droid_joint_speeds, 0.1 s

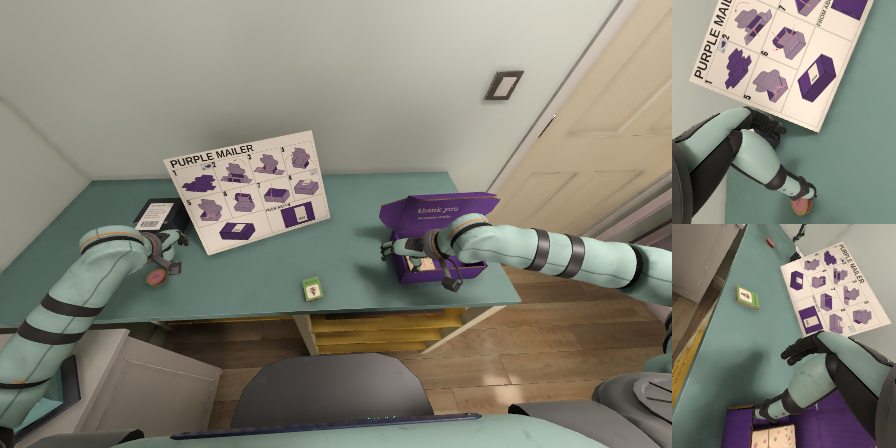R joints 40 73 -58 129 70 -52 24, 364 -179 119, 7 -5 -100, 53 85 0, 66, tips 13 0 105, 17 79 106, 3 79 105. L joints 3 50 -3 124 56 -97 53, 407 385 127, 1 22 -98, -100 -1 -1, 71, tips 12 3 105, 18 -81 106, 3 -81 105. Torso joints 347. Base. Head -3 49. Camera 88 -1 623, 63 -4 -77, -5 -100 0

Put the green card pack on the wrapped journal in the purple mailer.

[0.01, -0.01, 0.00, 0.01, -0.01, -0.03, 0.03, 0.17, 0.000, 0.000, 0.000, 0.000, 0.000, 0.000, 0.000, 0.000, 0.000, -0.01, 0.01, 0.01, -0.01, 0.00, 0.03, -0.02, 0.11, 0.000, 0.000, 0.000, 0.000, 0.000, 0.000, 0.000, 0.000, 0.000, 0.000, 0.000, 0.000, 0.00, 0.00, 0.00]
